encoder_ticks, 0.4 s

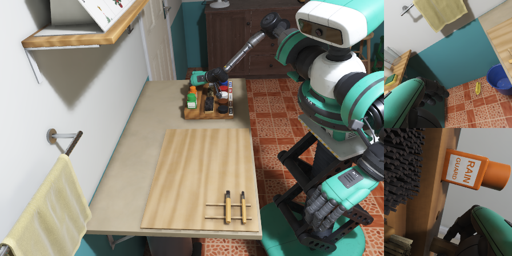R joints 61 104 -91 108 -3 -53 49, 363 -689 77, -8 -88 -47, 100 -9 0, 9, tips 16 29 124, 16 61 125, 7 45 63, -10 43 56, -22 41 51. L joints -8 53 59 134 75 -105 11, 334 419 263, 0 -1 -100, -100 2 0, 85, tips 15 3 125, 21 -97 125, 4 -97 125, -12 -97 122, -28 -98 106. Torso joints 240. Base. Camera 718 800 857, -17 -80 -58, -96 26 -8
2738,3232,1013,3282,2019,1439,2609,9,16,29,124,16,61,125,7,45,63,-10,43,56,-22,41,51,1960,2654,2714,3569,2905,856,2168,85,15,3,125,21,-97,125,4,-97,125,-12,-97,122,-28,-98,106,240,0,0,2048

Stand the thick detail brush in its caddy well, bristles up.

2737,3231,1012,3281,2017,1440,2611,14,15,26,124,15,65,125,7,45,63,-10,43,55,-21,41,51,1960,2654,2714,3569,2906,856,2168,85,15,3,125,21,-97,126,4,-97,125,-12,-97,122,-28,-98,106,240,0,0,2048
